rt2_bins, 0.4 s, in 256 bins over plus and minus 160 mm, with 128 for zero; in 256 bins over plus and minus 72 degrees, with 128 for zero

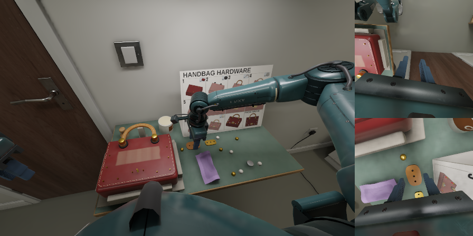R 423 -144 32, -1 0 -100, 100 1 -1, 49. L 306 350 172, 0 1 -100, 16 99 1, 30. Base. Head -10 43. Camera 111 -15 483, 72 -13 -68, -18 -98 0

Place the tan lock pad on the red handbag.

0 128 128 125 128 128 128 142 128 128 128 128 128 128 185 128 128 128 128 128
